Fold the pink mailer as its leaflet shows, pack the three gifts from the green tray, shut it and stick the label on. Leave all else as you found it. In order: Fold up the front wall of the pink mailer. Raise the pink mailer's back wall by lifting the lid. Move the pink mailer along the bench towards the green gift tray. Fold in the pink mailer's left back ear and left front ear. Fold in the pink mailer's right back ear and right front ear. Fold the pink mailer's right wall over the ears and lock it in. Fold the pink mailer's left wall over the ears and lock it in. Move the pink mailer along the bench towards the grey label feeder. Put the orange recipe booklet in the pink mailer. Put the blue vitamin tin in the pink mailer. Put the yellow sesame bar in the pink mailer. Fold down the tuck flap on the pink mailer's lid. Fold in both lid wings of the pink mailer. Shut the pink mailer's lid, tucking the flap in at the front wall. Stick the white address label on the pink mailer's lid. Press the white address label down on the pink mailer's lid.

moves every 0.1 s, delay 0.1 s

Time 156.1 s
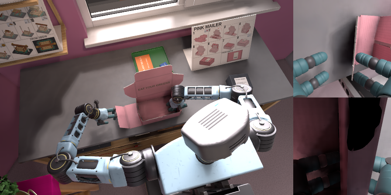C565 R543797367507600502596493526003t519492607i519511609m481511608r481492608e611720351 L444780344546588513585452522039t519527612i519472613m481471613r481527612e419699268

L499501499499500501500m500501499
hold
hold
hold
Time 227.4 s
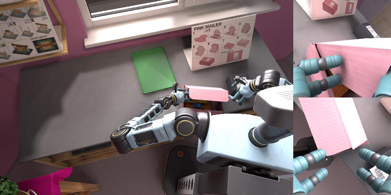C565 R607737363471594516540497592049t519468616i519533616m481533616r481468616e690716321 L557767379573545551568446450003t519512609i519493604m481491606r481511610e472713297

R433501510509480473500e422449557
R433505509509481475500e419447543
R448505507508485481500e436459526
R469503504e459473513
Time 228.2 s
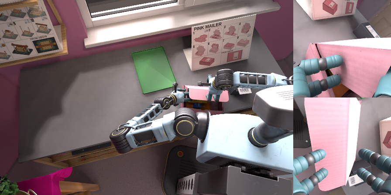C565 R581738367502597524507476597049t519468616i519533616m481533616r481468616e655694346 L557767379573545551568447449003t519512609i519493604m481490606r481511610e471713297

Lt500494495i500504498m500501503
hold
R501504499
R501511498500501500500 Li500503498r500493494
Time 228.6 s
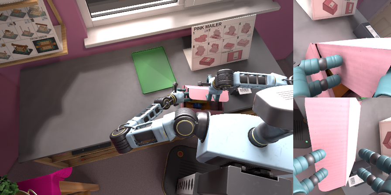C565 R580738367502597524507476597049t519468616i519533616m481533616r481468616e655694346 L557767379573545551568447450003t519512609i519493604m481491606r481511610e471713297

R501517498 L501500500t500497498i500502499m500500501r500497497
R501519497 Lt500501500i500499500m500499500r500501500
R501516497 L500500500t500503500i500497500m500497500r500503500
L500499499t500504500i500495501m500495501r500505500
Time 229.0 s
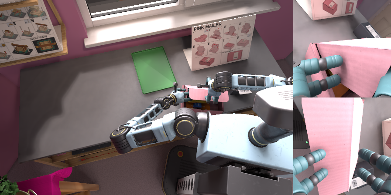C565 R580743367502597524508476597049t519468616i519533616m481533616r481468616e655696345 L557767379573545551568446450004t519514609i519493604m481490606r481512610e471713297

Lt500512500i500486503m500486502r500515499
Lt500515501i500485505m500482504r500514500
L500498498t500511501i500486505m500481504
Rt500499501 Lt500503501i500491504m500486504r500504501
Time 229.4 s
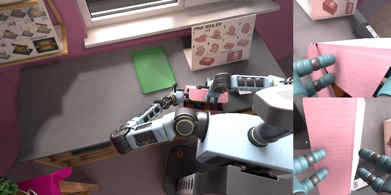C565 R580744367502597524508476597049t519468616i519533616m481533616r481468616e655697345 L557767379574545551567446449029t519526610i519481607m481477609r481524610e472713296

Rr500499501 Lm500497502
L500499498500500501500m500499500
Rr500499500 L499500489498502499500m500501499
L499500477496505497500
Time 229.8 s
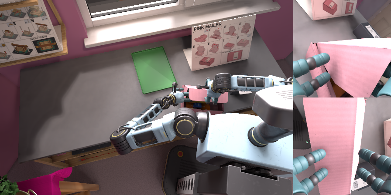C565 R581744367502597524508476597049t519467616i519533616m481533616r481467616e655697345 L557767379574545551567446449036t519526611i519474610m481473611r481526611e472713296

L498500466493507495500
L498499461492509494500
L491498463485510492500
Rt500499500 L482496467477511489500e505497482
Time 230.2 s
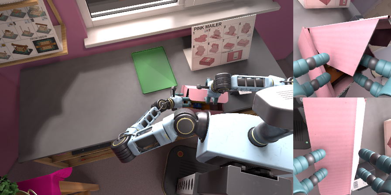C565 R581744367502597524508476597049t519467616i519533616m481533616r481467616e655697345 L556767369579545541561439449036t519526611i519474610m481474610r481526611e474713288

L475498479471510488500e501500499
L474503493469509489500t500499499i500501499m500501499r500499499e496504518
L479508504470508491500t500490498i500510499m500510499r500490498e491505537
L486512511471508492500t500492499i500507499m500507499r500493499
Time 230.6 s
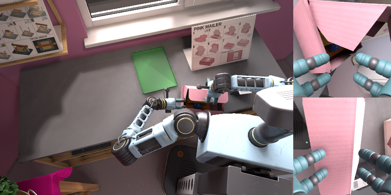C565 R581744367502597524508476597050t519467616i519533616m481533616r481467616e655696345 L548767362588543519547419465035t519526610i519474610m481474610r481526611e474713285

L495514514471508494500t500499499i500502498m500502498r500498498
L502516515471508495500t500496499i500504499m500504499r500496499
L504512512477506497500t500497498i500504498m500504498r500496498
L503507507t500499500i500501500m500501500r500499500
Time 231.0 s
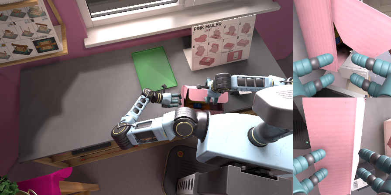C565 R581744367502597524508476597050t519467616i519533616m481533616r481467616e655697345 L547772366592538497537408490022t519519609i519481609m481481609r481520609e472716302

Lt500499500i500501500m500501500r500498500
Li500500501m500500501
L501500499i500502499m500502499r500498499
Lt500497498i500505497m500505497r500495497
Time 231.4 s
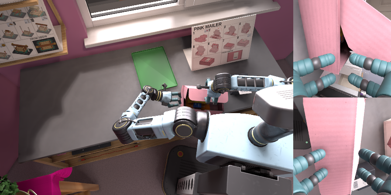C565 R581744367502597524508476597050t519467616i519533616m481533616r481467616e655697345 L547773367593537492537407497019t519517609i519483609m481482609r481517609e473717308

Lt500499501i500501501m500501501r500499501
L503502499t500499500i500501500m500501500r500499500
L510509499500501500500t500500501i500499502m500499502r500502502
L516516500r500501501
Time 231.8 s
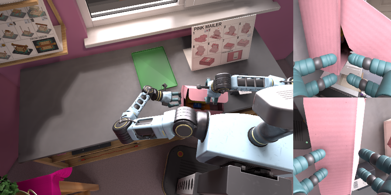C565 R581744367502597524508476597050t519467616i519533616m481533616r481467616e655697345 L548774367593537492537407497015t519516609i519485608m481485608r481515608e473717308

L515519500
R501504500501501500500 L511516499
R501515501506501500500 L505511499
R502526503507501500500t500500499
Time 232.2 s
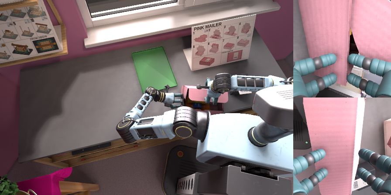C565 R581745367502597524509475597050t519467616i519533616m481533616r481467616e655697345 L552779367593537491537407497015t519516609i519484609m481484609r481516609e476722310

R502534504501500500500
R502537503496500500500 L501502499500500501500
R501537499498500500500t500499500e499519495
R501534494505500500500 Lr500498500
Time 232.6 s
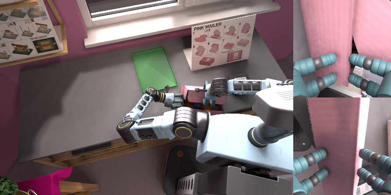C565 R581755368503597525509474596048t519468615i519533616m481533616r481468616e655700344 L552780367592537491537407496016t519517609i519484609m481484609r481517609e477723310

R500529491511500500500t500498501
R500524491513500499500
R500519493513500499500
R501515495511500499500 Lt500498500r500497499
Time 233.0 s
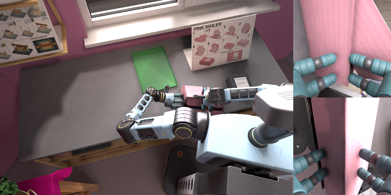C565 R581764366504593536509464593050t519467616i519533616m481533616r481467617e655704343 L552780367592537491537407496017t519517609i519484609m481484609r481517609e477723310

R501513496510500500500r500501500
R501512496509500500500
R501512496508500499500r500501499 Lt500498500r500496499
R501510497508500499500t500500499i500499499
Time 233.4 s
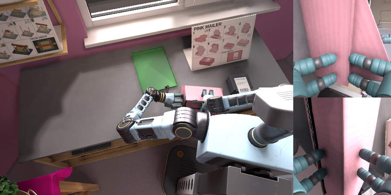C565 R580768364504589546509453588051t519466617i519533616m481532616r481466617e654706343 L552780367592537491537407496016t519517609i519484609m481484609r481517609e477723310

R501507498t500501499
Rr500502499 Lt500498500
hold
Rr500502499 Lr500496499
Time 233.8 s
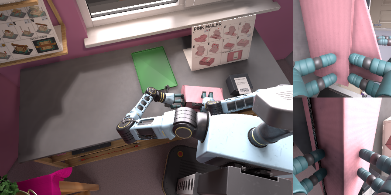C565 R580770364505586551508448585050t519467616i519533616m481533616r481466617e652707343 L552780367592537491537407496016t519517610i519484609m481484609r481517609e477723310

Lt500497499
hold
R501502500494500501500t500501499
R501505498487500501500r500502499
R501507497481500502500 L501502499
R501508496477500502500m500501501
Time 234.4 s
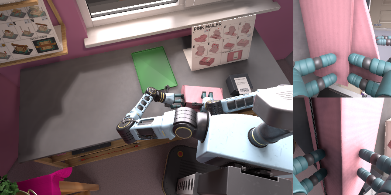C565 R580771363505589545508455589049t519468616i519532616m481532616r481467616e653707342 L552780367592537491537407496016t519516609i519484609m481484609r481516609e477723310

R500508495476500503500i500501501
R500509495475499503500r500499500 Lt500498499
R500509495476500503500t500499500
R500510496476500502500t500499501i500501501 Lr500496498
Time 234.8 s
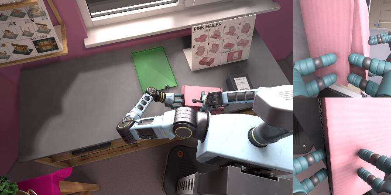C565 R580774361503597523509476597048t519468615i519532616m481534617r481468616e654709342 L552780367592537491537407496016t519516609i519484609m481484609r481516609e477723310

R501508500481500502500 L502502503
R504505507 L504502508
R506501513m500499500 L506502514
R507501517 L507502517
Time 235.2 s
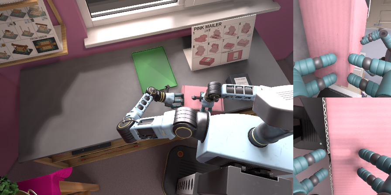C565 R580776361501600501509499600049t519467616i519533616m481533616r481468616e653710341 L553780368592537491537407496015t519516609i519484609m481484609r481516609e477723311

R506500514m500500499 L507502514
Ri500501500m500501500 L504502509t500499500r500497500
R502500504
hold
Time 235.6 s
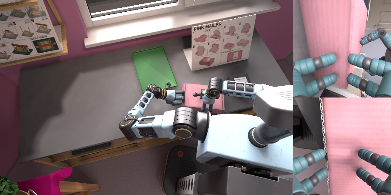C565 R582776365500600500509500600049t519467616i519532616m481532616r481468616e654710341 L554780373592537491537407496015t519516609i519484609m481484609r481515608e479725314

Lr500497500
hold
R501498500 L501500500
R501490500e500500500 L499493500
R503480500500505500500 L494484501t500499500r500498500
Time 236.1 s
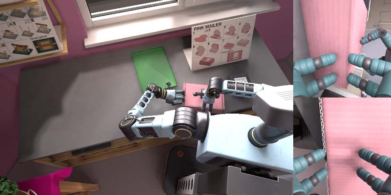C565 R582776366500600500509500600050t519467616i519533616m481533616r481468616e654710341 L554779373592537491537407496015t519516609i519484609m481484609r481515609e479725314

R509472499500517500500 L482473502
R516467499500529500500 L471467502500500501500t500501500r500501500
R521465499500537500500 L462466502501500506500r500502500
R521468499499537500500 L459468503502500511500
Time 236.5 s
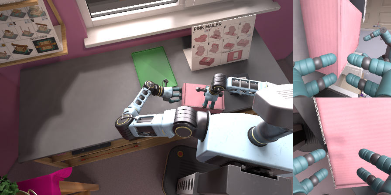C565 R585767366500600500529500596050t519467616i519533616m481533616r481468616e657708342 L548772374592539492538408497015t519515609i519484609m481484609r481514609e475720313

R515478500499526500500 L459470503502501516500r500502500
R508488500500514500500 L463473503502501516500
L476482502501501512500
L488490500
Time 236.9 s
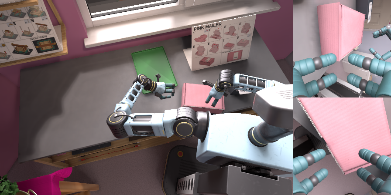C565 R590760366500600500554500584050t519467616i519533616m481533616r481468616e662706341 L534763376584553493553415495015t519516609i519484609m481484609r481516609e468706312

hold
hold
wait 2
Rt500498503i500502503m500503503r500497504
Rt500489510i500511510m500512510r500488511
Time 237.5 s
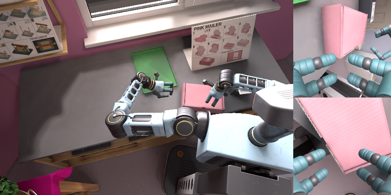C565 R590760366500600500555500584050t519467616i519533616m481533616r481468616e662706341 L532762376583556493556417494015t519516609i519484609m481484609r481516609e467703311

Rt500477514i500523514m500523514r500476515
Rt500473511i500529512m500528512r500471512
Rt500478505i500520507m500519507r500480507
Ri500514502m500514502r500487501
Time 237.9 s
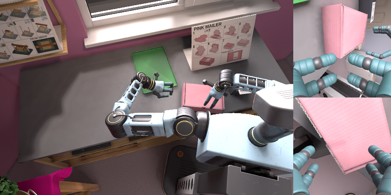C565 R590760366500600500555500584099t519442631i519557630m481557630r481443631e662706341 L532762376583556493556417494015t519516609i519484609m481484609r481516609e467703311

Rm500506500r500494500
hold
R501500499500501500500t500502500i500498500m500498500r500502500
R508500500500508502500t500513500i500488500m500488500r500512500
R519501501501517505500
